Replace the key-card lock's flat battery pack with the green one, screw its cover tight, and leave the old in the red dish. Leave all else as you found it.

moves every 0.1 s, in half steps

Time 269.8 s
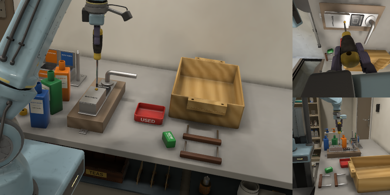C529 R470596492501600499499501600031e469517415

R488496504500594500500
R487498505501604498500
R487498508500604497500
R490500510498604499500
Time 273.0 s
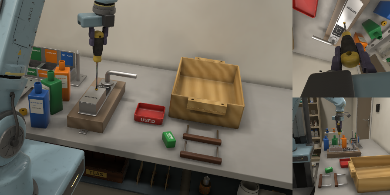C529 R473599498497600501420498441031e449515426

R489502512500392500500
R489502509502390501500
R488502506502390501500
R485502504502390501500
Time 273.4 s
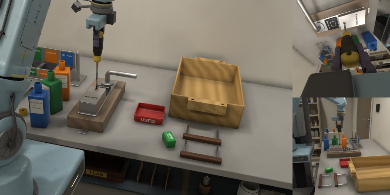C529 R471599500497600499489499401031e453517426

R484502501500388500500
R484502498500390500500
R486502495499388502500
R487502491500388503500
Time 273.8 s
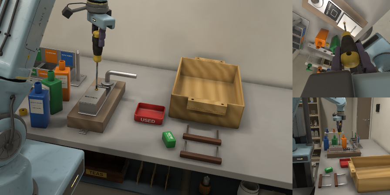C529 R468599499497600497566500425031e456517425

R489502487502390501500
R490502486500386500500
R493502485499388502500
R498502486499388502500
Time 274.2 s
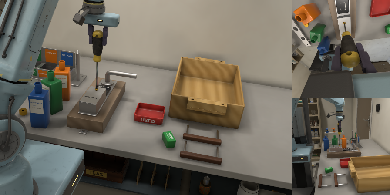C529 R466599497499600497600501499031e459517422

R500502483500388500500
R503502485500390500500
R506502485500392500500
R509504487500394500500
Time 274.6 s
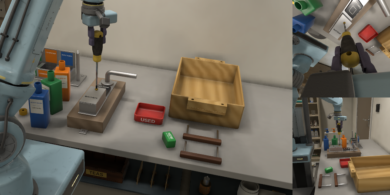C529 R467599493501600498568500573031e463516419

R510504490498396499500
R513504492497396500500
R516504494499394502500
R513498495499416502500
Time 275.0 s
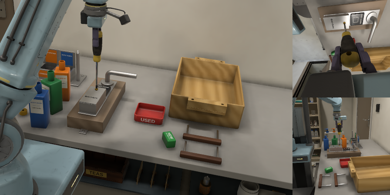C529 R470598492501600500497500600031e469517416

R507486497498458499500
R498480499498508499500
R490486503498560499500
R487496505498594499500
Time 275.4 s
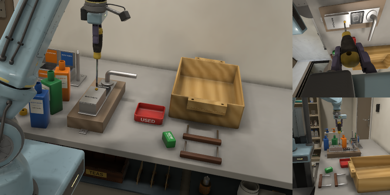C529 R469596492502600498517501599031e468517415

R487498505500602500500
R488498506501604498500
R490500510500604497500
R492500514500604500500
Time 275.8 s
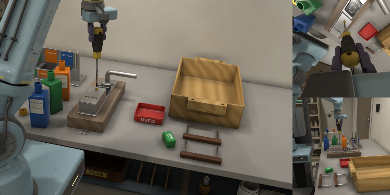C529 R466596494501600497582501557031e462516418

R495500514500604500500
R498498513500606500500
R500500514498606499500
R505500513498608499500
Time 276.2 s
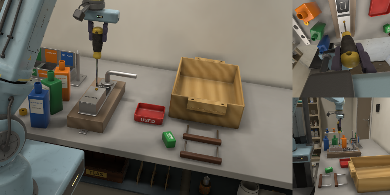C529 R466596497499600496598500480031e458516422

R507500515500610500500
R509500511500610500500
R510500510498610499500
R513500506498612499500
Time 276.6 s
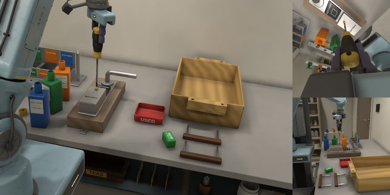C529 R468596500497600497551499414031e455517425

R514500505500608500500
R516498502500610500500
R514498498500610500500
R513500495500610500500
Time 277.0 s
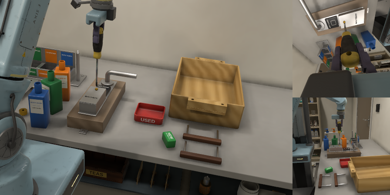C529 R471596500497600500470499405031e452516425

R513500492499610502500
R510500490497606500500
R509500487498606499500
R505500486498604499500
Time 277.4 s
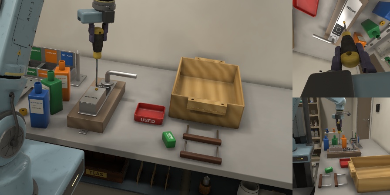C529 R474596497498600501410498457031e449515425

R503498485500604500500
R501498491500574500500
R501498496500530500500
hold
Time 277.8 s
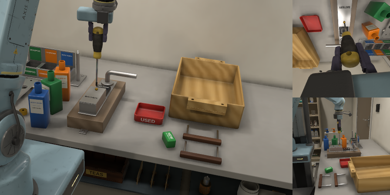C529 R474596496499600502400499498031e446514424

R500500500500500500500
hold
hold
R500510500
R499522502
